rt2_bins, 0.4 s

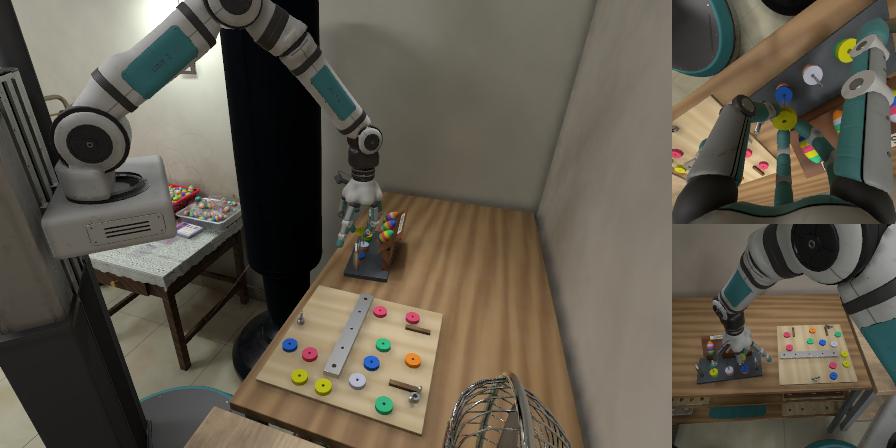R 623 -14 119, 0 0 -100, 77 -64 0, 26, tips 0 -20 146, 104 -34 137, 13 18 146, -13 16 146, -101 -33 139. Camera 169 -811 612, 38 80 -46, 90 -43 1

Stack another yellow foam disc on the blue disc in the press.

0 128 128 99 128 128 128 237 128 128 128 128 128 128 127 127 128 128 128 128 129 129 129
